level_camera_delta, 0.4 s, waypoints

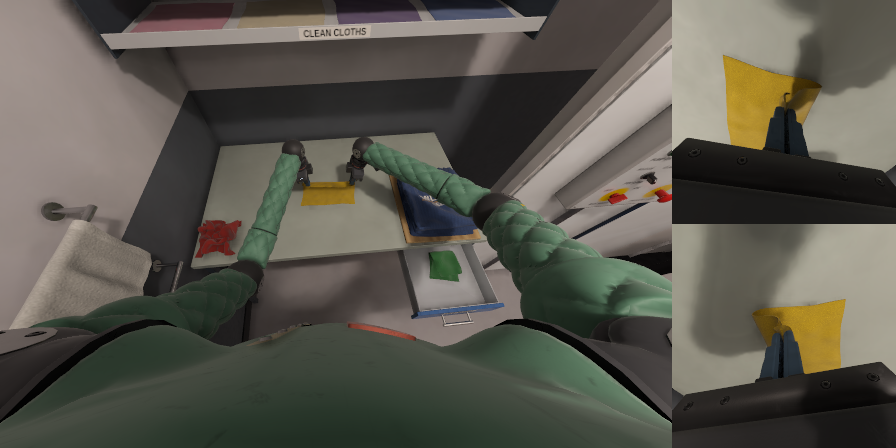R 74 799 725, -16 98 9, 5 9 -99, 3. L -133 798 713, 15 98 10, -4 -10 99, 2. Base. Head 0 58. Camera 1663, 0 85 52, 100 0 0

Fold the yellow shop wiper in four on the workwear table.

R499519468490500498497 L496518472490500502498 B500500500 E500499
